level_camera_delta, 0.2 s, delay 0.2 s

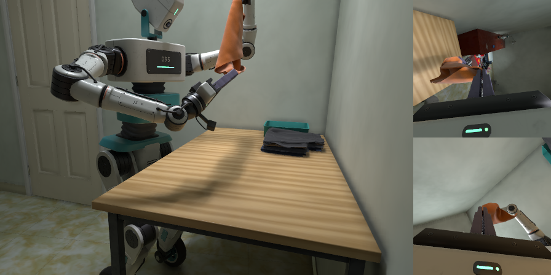R 85 -5 924, 66 -49 57, -33 50 80, 3. L 115 -279 1087, -24 51 -83, -14 -86 -49, 4. Base. Camera 1120, 0 22 98, 100 -2 0

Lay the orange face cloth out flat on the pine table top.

R511484490484515511497 L523526531501497500496 B500500500
